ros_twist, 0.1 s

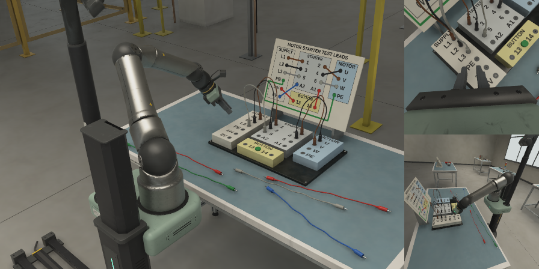R 599 216 982, 44 -40 -81, -68 -73 -1, 20. Base. Camera -709 -1002 1888, 60 63 -49, 70 -71 -7

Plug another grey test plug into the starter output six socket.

twist: {linear: {x: -0.189, y: 0.029, z: 0.037}, angular: {x: 0.43, y: 0.45, z: -0.33}}
gripper: {position: 0.019}
cmd_vel: {linear: {x: 0.000, y: 0.000}, angular: {z: 0.00}}
